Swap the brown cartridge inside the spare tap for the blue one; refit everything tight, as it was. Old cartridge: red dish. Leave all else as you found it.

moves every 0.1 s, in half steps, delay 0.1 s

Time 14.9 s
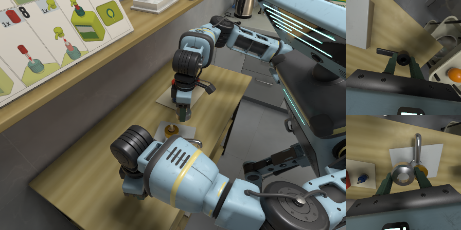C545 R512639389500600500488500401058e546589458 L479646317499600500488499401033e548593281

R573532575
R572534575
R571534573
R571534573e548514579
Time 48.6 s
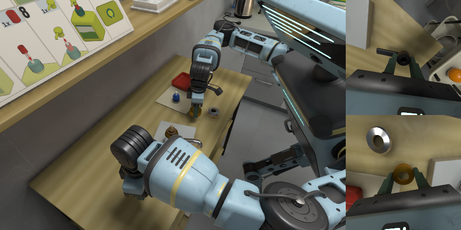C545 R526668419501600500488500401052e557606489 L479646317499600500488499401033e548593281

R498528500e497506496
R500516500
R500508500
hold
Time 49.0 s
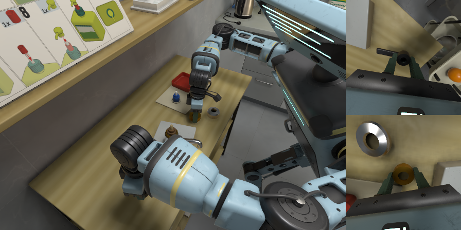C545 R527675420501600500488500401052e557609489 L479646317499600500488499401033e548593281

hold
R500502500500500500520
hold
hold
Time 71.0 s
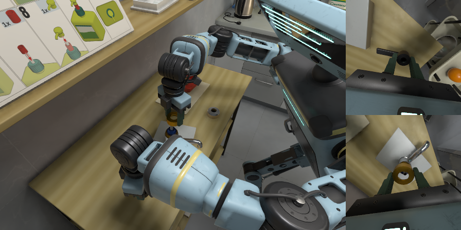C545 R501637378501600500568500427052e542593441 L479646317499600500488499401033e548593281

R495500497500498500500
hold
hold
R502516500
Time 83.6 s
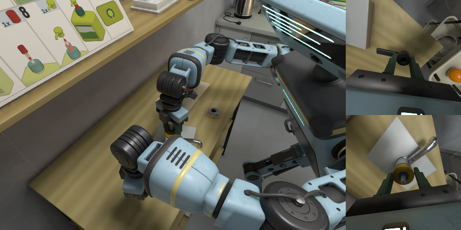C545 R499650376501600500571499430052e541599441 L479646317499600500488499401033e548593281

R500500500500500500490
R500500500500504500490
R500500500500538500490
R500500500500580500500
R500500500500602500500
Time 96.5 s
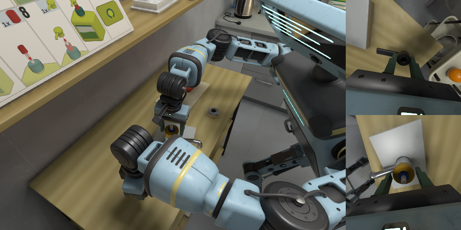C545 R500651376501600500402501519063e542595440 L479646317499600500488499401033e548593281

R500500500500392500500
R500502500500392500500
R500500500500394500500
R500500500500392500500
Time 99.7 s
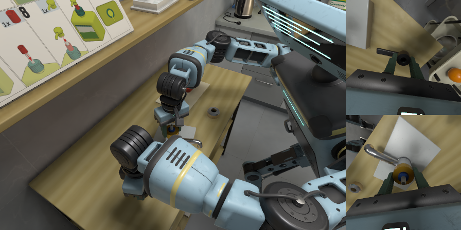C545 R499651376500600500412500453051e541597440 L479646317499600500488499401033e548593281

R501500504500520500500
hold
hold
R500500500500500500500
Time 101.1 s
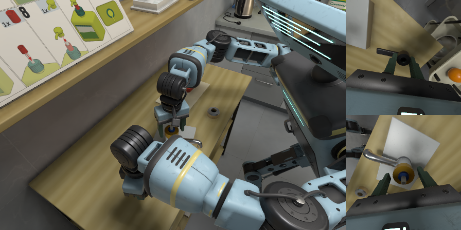C545 R499651376500600500407500462072e541597440 L479646317499600500488499401033e548593281

R503444504500482500500
R507430505500472500500
R522446523500466500500
R544480545500464500500
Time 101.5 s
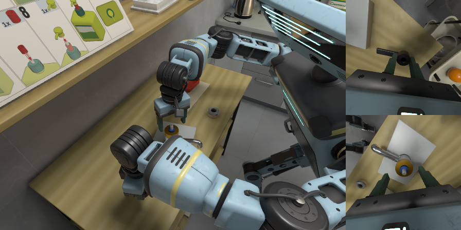C545 R500640377500600500413500450079e543592440 L479646317499600500488499401033e548593281

R559510563500464500500
R567522572500464500500
R571530573502464498500
R571530571502464498500e525514589
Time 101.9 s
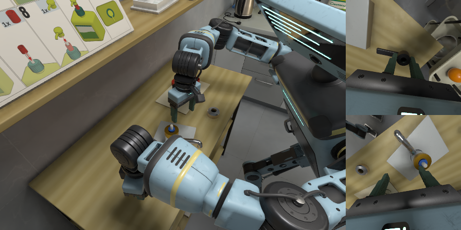C545 R512640389500600500430500428079e545591458 L479646317499600500488499401033e548593281

R571530573500464498500e531514586
R571532573500464498500e537516587
R571532573500464498500
R571530573502464500500
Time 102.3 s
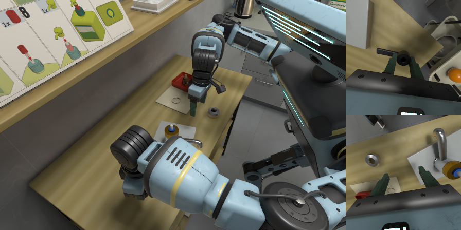C545 R527646405500600500452500412079e552595477 L479646317499600500488499401033e548593281

R569532572502464500500
R566538568500464498500
R554546556500470498500
R539554540502480500500
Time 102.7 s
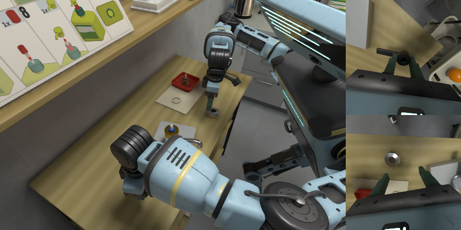C545 R543653420500600500478500402079e563600494 L479646317499600500488499401033e548593281

R522550523502490500500
R510540511e510512512
R502524502e503502506
R500510500e500500502
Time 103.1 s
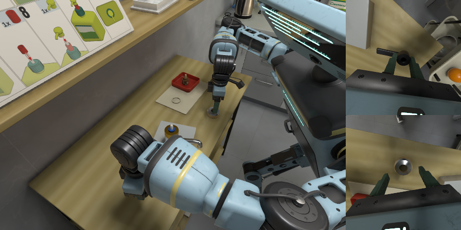C545 R548663426500600500488500401079e568606500 L479646317499600500488499401033e548593281

Re498504498
hold
hold
hold
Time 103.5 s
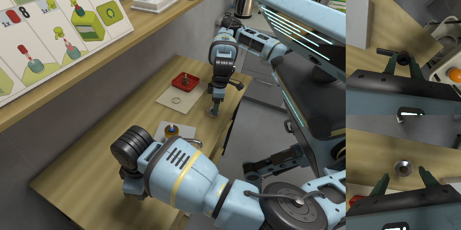C545 R548665426500600501487501401079e568606500 L479646317499600499488499401033e548594281

hold
R500514500
R500528500
R500540500
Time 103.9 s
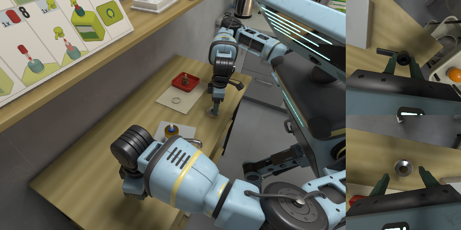C545 R548666426500600501487501401079e567607500 L479646317499600500488499401033e548594281

R500542500
R500534500
R500522500
R500512500
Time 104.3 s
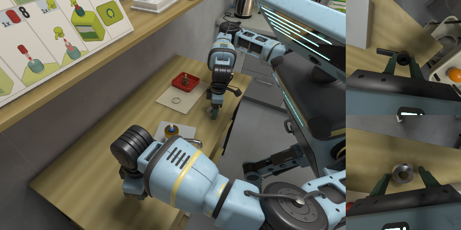C545 R548674426500600501487501401079e567611500 L479646317499600500488499401033e548594281

hold
hold
R500500500500500500460
R500500500500500500460
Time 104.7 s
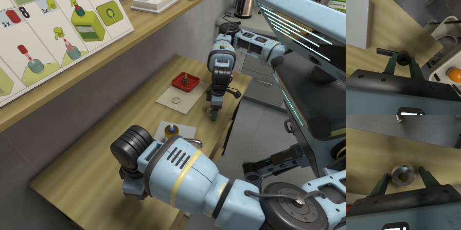C545 R548676426500600501487501401079e567612500 L479646317499600500488499401033e548594281

R500500500500500500460
R500500500500500500460
R500500500500500500490
R500500500500500500490
R500500500500500500490
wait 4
R500478500
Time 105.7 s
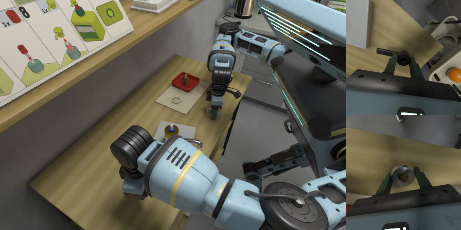C545 R548676426500600501487501401058e567612500 L479646317499600500488499401033e548594281

R500452500
R500424500e504458501
R500404500e504448501
R495396493e499448492 Le500500500
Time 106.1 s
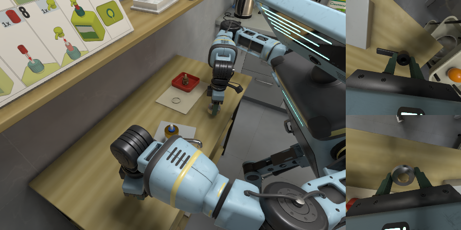C545 R548666426500600500487500401058e568607500 L479646317499600500488499401033e548593281

R485400484e488450480
R470408468e476450466
R456420453
R441444439
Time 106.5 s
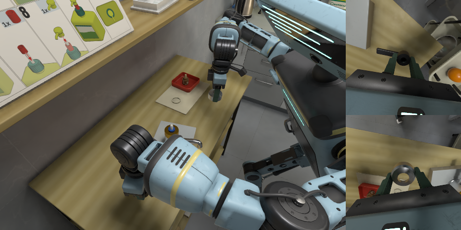C545 R545644423500600500487500401058e565596496 L479646317499600499488499401033e548593281

R431466428
R428488423
R426500421
R424504424e459496416
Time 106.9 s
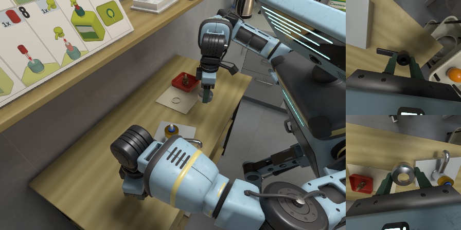C545 R530635408501600501487501401058e554591479 L479646317499600499488499401033e548593281

R422504422e465496411
R424504422e470498408
R426508423
R432506432
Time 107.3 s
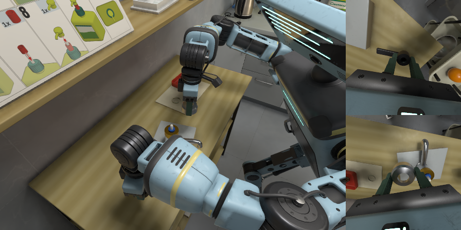C545 R514636391501600501487501401058e546590459 L479646317499600499488499401033e548593281

R441506441
R456504457
R471502472
R484502489
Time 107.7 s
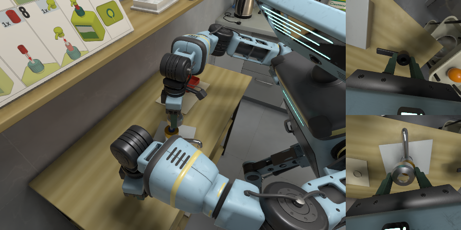C545 R502637378501600501487501401058e543591441 L479646317499600500488499401033e548593281

hold
hold
hold
R500514500
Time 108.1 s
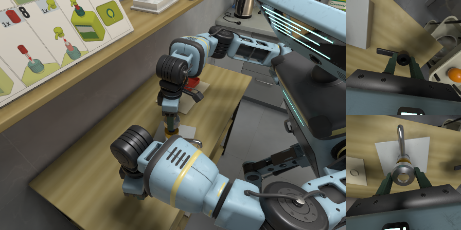C545 R500637376500600500487500401058e543592439 L479646317499600500488499401033e548593281

R500528500
R500536500
R500536500
R500536500
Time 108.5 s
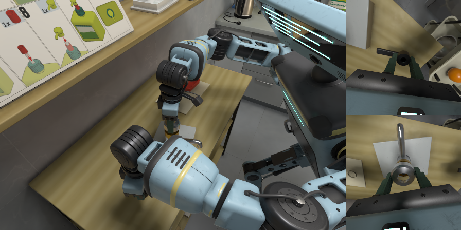C545 R500642376500600501487501401058e542594439 L479646317499600500488499401033e548593281

R500536500
R500530500
R500526502
R502514502500500498500
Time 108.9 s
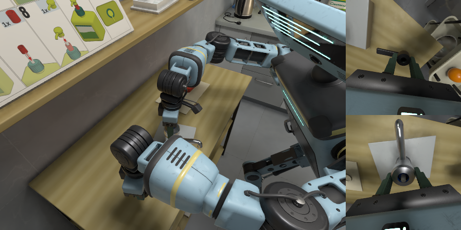C545 R499649376500600500487500401058e541598440 L479646317499600500488499401033e548593281

hold
R502502500
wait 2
R502510500
R500520500
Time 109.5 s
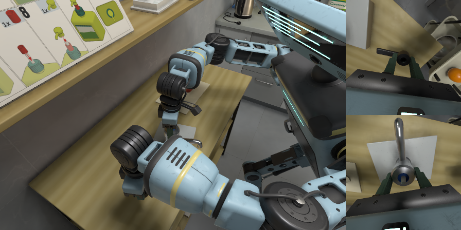C545 R499651376501600500487500401058e541599440 L479646317499600500488499401033e548593281

R500528500
R500534500
hold
hold
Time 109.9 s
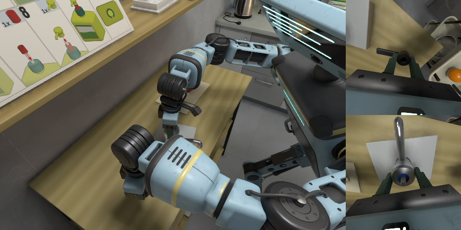C545 R499652376500600500488500401058e541600440 L479646317499600500488499401033e548593281

hold
R502518502
R502510500
R502500500
R502492500
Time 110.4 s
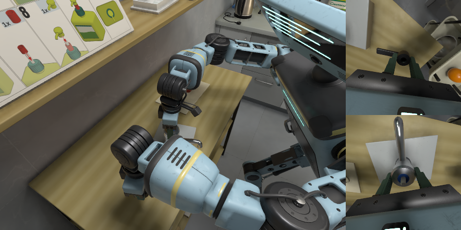C545 R499652376500600500488500401058e541600440 L479646317499600500488499401033e548593281

hold
R502490500
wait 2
R502496500
R502500500500500498522
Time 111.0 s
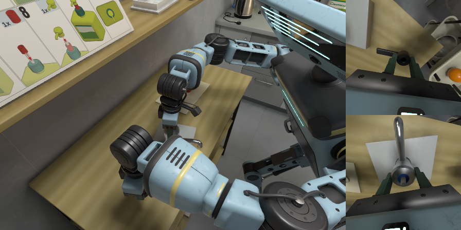C545 R499652376500600500488500401058e541600441 L479646317499600500488499401033e548593281

hold
R500502502
hold
R500500500 L500500502502500500500
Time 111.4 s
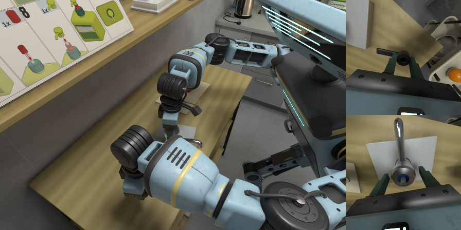C545 R499651376500600500488500401080e541600440 L479646317499600500488499401033e548593281

R500482500 L504492510506500497500
R500462500 L508482521511500494500
R500446500 L512470533517502493500
R502440502 L513466540521502492500
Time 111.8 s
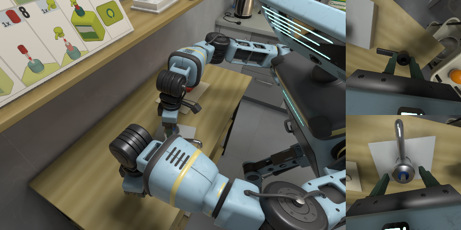C545 R499648376501600500488500401080e541598440 L480644319501600504488504401033e548593281

R505456505496506503500 L514464544525502490500
R506478511489514504500e504484536 L516466544525502490500
R507486519483524505500 L514466544525502490500
R512484524479528506500 L516466546525502490500
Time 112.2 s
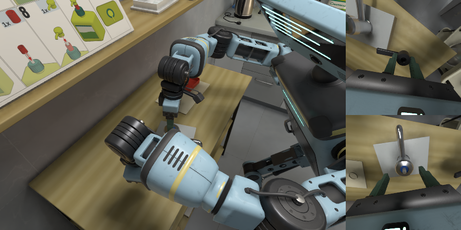C545 R500638377499600496483496402080e542593443 L483636328508597521487522403033e547593283

R514482524477530506500 L516468546525502490500
R514482522476530504500 L516470544525502490500
R512482522476528502500 L516472544523502490500
R512482522474528500500 L518472544523500492500
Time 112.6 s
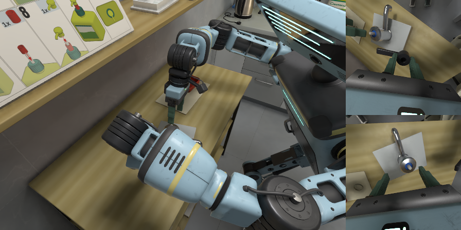C545 R503634382492598481462479410080e545593459 L486629338516591538487540409033e546594285

R512482522474528500500 L518472544525500492500
R512480522474528500500 L518472544525502490500
R512482522475528498500 L516476544525502490500
R512482522473528496500 L518476546525502492500e496510501
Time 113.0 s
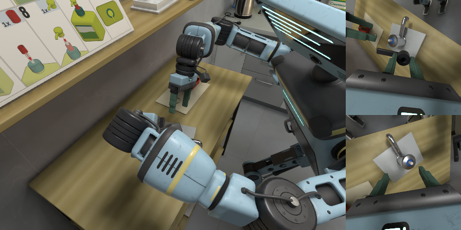C545 R506630387485592464444462426080e549595473 L490623348522581554490556418033e546596285

R512482520473526494500 L518478546525502492500e502506498
R512480520473524494500 L518478544525502492500e500512498
R512482520472524492500 L518480544525500490500
R509480519470524493500 L518478546525500492500
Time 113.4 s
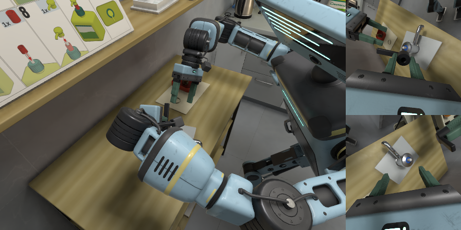C545 R508627392479584450430452448080e555599485 L494619358528569567493571430033e545598285

R509484519470524491500 L519484543525502492500
R509482519470522491500 L519484543525502492500
R511482518470520491500e538514544 L519484543525500490500
R511482518470520489500 L520484545523500490500
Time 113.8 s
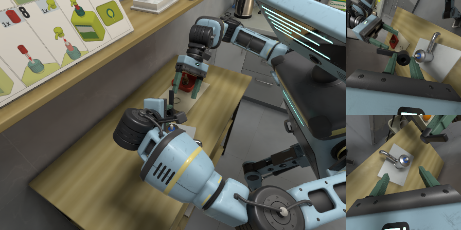C545 R510622396473573437419447473080e562603494 L498614368533553578498583445033e545603285

R511482518469520487500 L520486545523502492500
R509482519469518487480 L518488546525502492500
R509482519469516487500 L519490543525500492500
R509484517469516485500 L519490543525500492500
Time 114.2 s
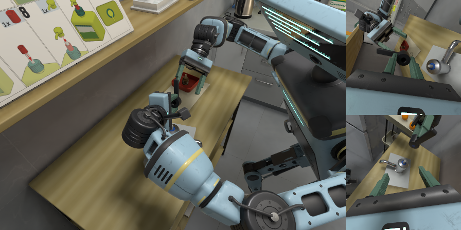C545 R513618400469559426413451498080e570606503 L503611378537536586503592460033e544610286

R509482517467516485500 L519490543525500492500
R509482517467514485500 L519494543525500492500e498534511
R509484517467512485500 L519496543525500492500e500534510
R509484517467512483500 L521496543525500492500
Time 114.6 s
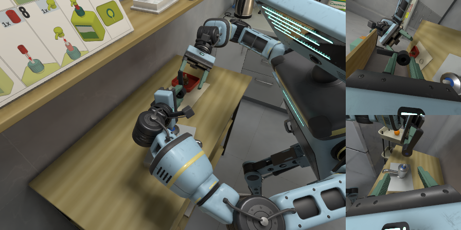C545 R515614404465544417409464520067e578610509 L507610387538517591509597478033e543618288

R509484517467510483500 L521496543525500492500
R509482517469508483500 L521496543525500492500
R509486515471506485500 L519500539521500492500
R506488511475506486500 L516502534519500493500
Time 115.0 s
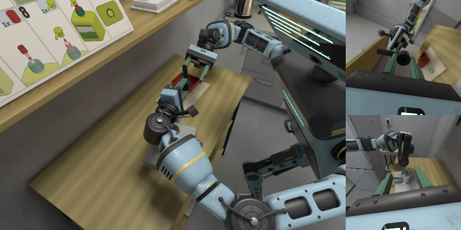C545 R517611407462527411408482534060e586614513 L512609397539497592516599497033e543627292

R503492508482504491500 L512500524513500496500
R503494506487502494500 L507502515508500497500
L503500506504500499500
L502500502502500500500
